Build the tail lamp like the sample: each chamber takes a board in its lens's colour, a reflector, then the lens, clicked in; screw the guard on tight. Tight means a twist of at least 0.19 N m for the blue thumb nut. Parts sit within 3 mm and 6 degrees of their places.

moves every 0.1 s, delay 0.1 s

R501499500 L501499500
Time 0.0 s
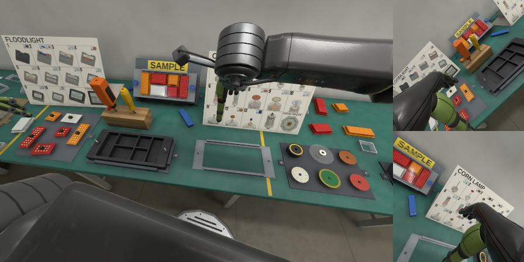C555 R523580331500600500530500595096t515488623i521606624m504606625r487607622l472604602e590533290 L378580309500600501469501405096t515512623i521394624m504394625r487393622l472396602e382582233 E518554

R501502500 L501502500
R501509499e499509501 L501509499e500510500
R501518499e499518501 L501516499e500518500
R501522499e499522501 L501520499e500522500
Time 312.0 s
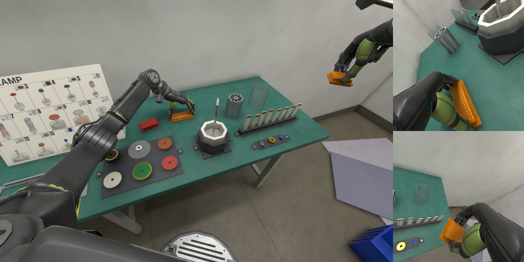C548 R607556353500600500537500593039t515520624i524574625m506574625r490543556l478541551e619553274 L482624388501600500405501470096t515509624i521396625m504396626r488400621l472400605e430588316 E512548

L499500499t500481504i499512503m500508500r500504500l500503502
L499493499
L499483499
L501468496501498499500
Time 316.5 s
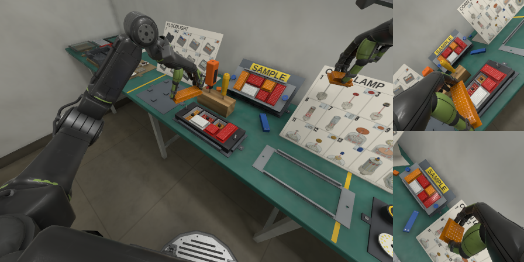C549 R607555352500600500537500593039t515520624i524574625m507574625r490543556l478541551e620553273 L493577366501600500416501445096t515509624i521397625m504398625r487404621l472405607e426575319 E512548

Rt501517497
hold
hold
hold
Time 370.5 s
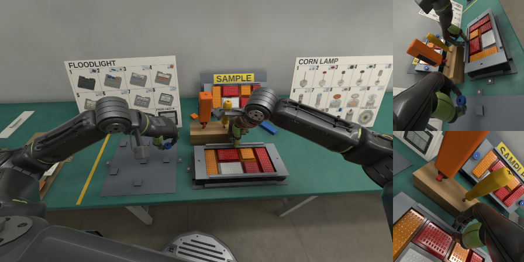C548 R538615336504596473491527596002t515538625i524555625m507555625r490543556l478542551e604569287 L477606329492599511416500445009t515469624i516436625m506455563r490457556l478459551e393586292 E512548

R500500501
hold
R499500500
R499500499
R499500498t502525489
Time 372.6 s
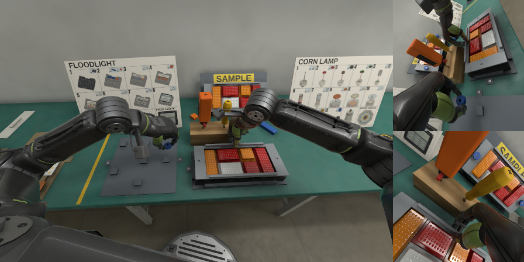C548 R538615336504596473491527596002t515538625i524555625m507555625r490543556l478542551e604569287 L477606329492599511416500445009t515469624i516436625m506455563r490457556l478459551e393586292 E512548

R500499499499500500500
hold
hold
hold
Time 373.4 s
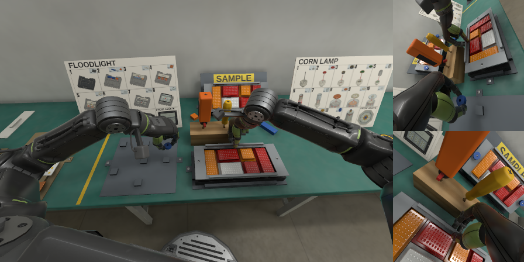C548 R538615336504596473491527596002t515538625i524555625m507554625r490543556l478542551e604569287 L477606329492599511416500445009t516469624i516436625m506455563r490457556l478459551e393586292 E512548

R503499500
R504499501
hold
R503499502
R502499503
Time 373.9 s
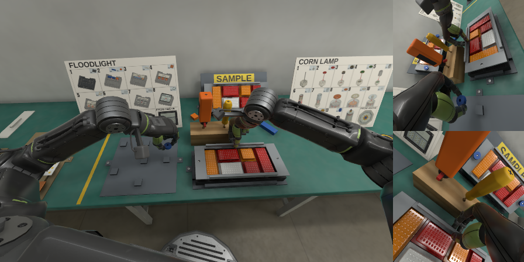C548 R538615336505596473491528596002t515538625i524555625m507554625r490543556l478542551e604569287 L477606329492599511416500445009t516469624i516436625m506455563r490457556l478459551e393586292 E512548

R501499503
R500499502
R499499502
R498499501
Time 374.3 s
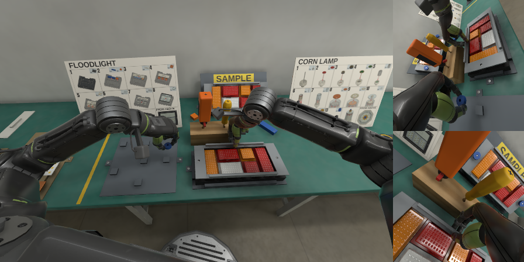C548 R538615336505596473491528596002t515537625i524555625m507554625r490543556l478542551e604569287 L477606329492599511416500445009t516469624i516436625m506455563r490457556l478459551e393586292 E512548

R498499500
R498499499
R499499498
R500499497
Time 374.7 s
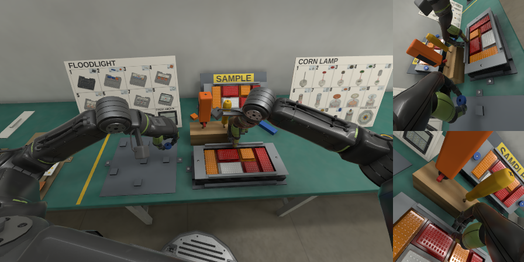C548 R537615336505596473492527596002t515537625i524555625m506554625r490543556l478542551e603569287 L477606329492599511416500445009t516469624i516436625m506455563r490457556l478459551e393586292 E512548

R500499496
R501499497
R502499497
R503498497
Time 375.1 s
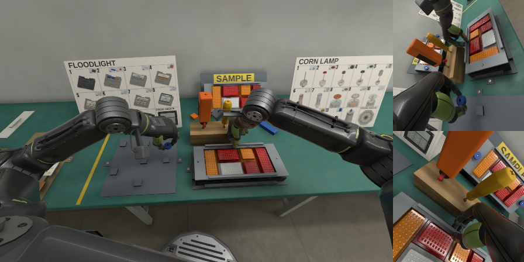C549 R537615335505596473491528596002t515538625i524555625m507555625r490543556l478542551e604569287 L477606329492599511416500445009t516469624i516436625m506455563r490457556l478459551e393586291 E512548

R503498498
R503499499
R503499500
R503498501
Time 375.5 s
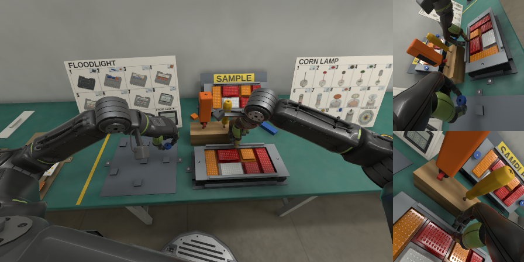C548 R538615335505596473491528596002t515538625i524555625m507555625r490543556l478542551e604569286 L477606329492599511416500445009t516469624i516436625m506455563r490457556l478459551e393586291 E512548

R503498502
R502499502
R501499502
R500500501
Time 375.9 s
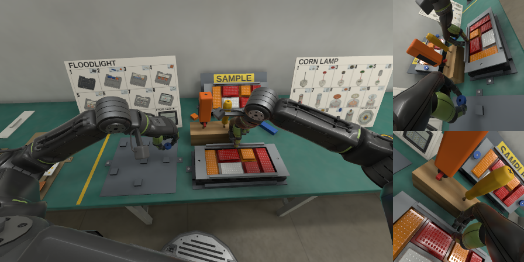C548 R538615336505596472491528596002t516538625i524555625m507555625r490543556l478542551e604569287 L477606329492599511416500445009t516469624i516436625m506455563r490457556l478459551e393586292 E512548

R499500500
hold
hold
R499501499
R499503499
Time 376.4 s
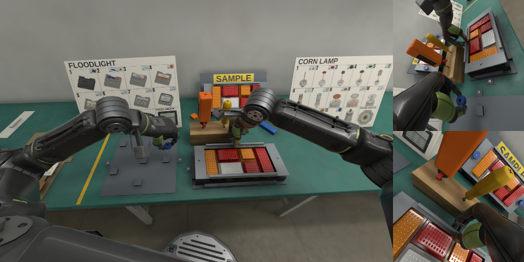C548 R538615336505596473492527596002t515538625i524555625m506554625r490543556l478542551e604569287 L477606329492599511416500445009t516469624i516436625m506455563r490457556l478459551e392586292 E512548

R499505500
R500499499499500500500
R500498499
hold
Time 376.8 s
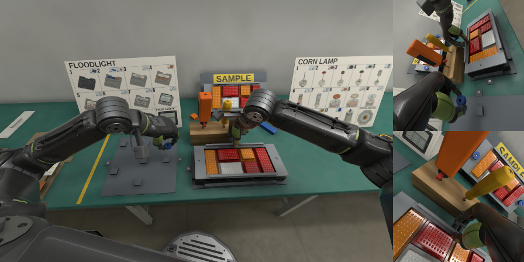C548 R538615336505596474492527596002t515538625i524555625m507555625r490543556l478542551e604570287 L477606329492599511416500445009t516469624i516436625m506455563r490457556l478459551e393586292 E512548

hold
hold
hold
R500495500
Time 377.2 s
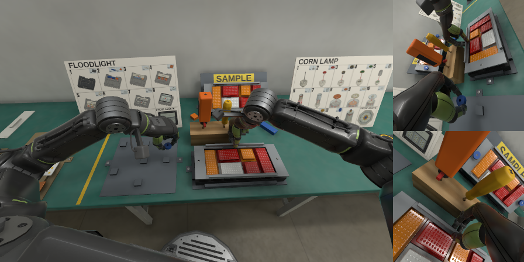C548 R538615336505596473492527596002t515538625i524555625m507554625r490543556l478542551e604569287 L477606329492599511416500445009t516469624i516436625m506455563r490457556l478459551e393586292 E512548

R500492500
R500489500
R500489499
R500492498
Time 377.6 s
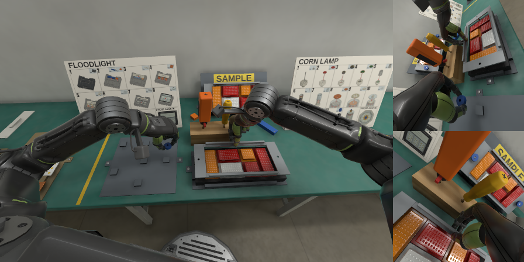C548 R538612336505596473492527596002t515538625i524555625m507555625r490543556l478542551e604568287 L477606329492599511416500445009t516469624i516436625m506455563r490457556l478459551e393586291 E512548

hold
R501498499
hold
hold
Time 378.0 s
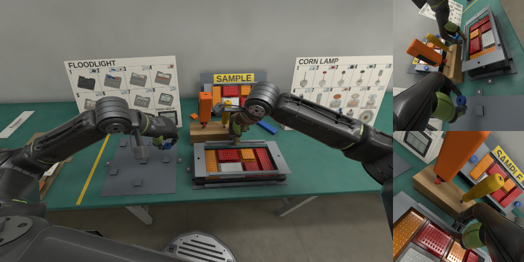C548 R538611336505596473492528596002t515538625i524555625m507555625r490543556l478542551e604567287 L477606329492599511416500445009t516469624i516436625m506455563r490457556l478459551e392586291 E512548

hold
R501500499
R502502498
R502504498501501499500
R501504498
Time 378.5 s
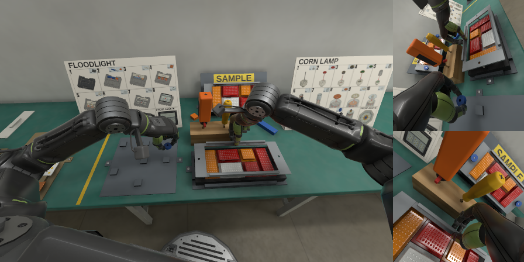C548 R538612336505596473492527596002t515538625i524555625m507555625r490543556l478542551e604568287 L477606329492599511416500445009t516469624i516436625m506455563r490457556l478459551e393586291 E512548

R500504499500500500500
R500505499
R501505499
R501504499
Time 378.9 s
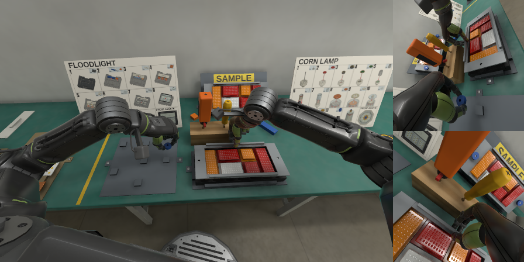C548 R538615336506596474492527596002t515538625i524555625m507555625r490543556l478542551e604569287 L477606329492599511416500445009t516469624i516436625m506455563r490457556l478459551e393586291 E512548

R501504499
R501498499
hold
hold
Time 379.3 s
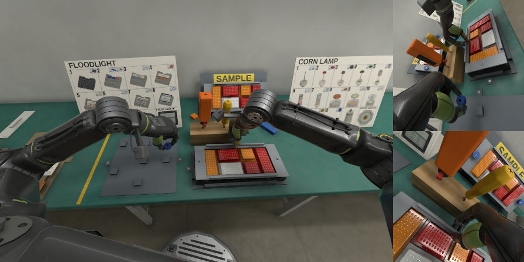C548 R538615336505596474492526596002t515538625i524555625m507555625r490543556l478542551e604570287 L477606329492599511416500445009t516469624i516436625m506455563r490457556l478459551e393586292 E512548

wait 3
R501499499i498493498
hold
R502499499
R503499500
hold
